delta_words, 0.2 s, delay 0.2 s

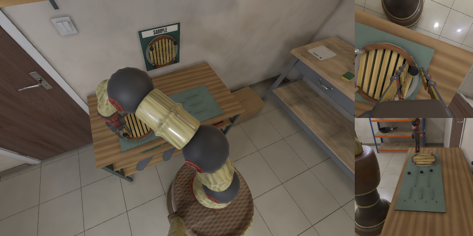R -339 861 389, 0 100 0, -72 0 -70, 34. Camera 938, 0 86 51, 100 -1 0

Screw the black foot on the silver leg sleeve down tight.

R right 0 tipaway 0 close 14
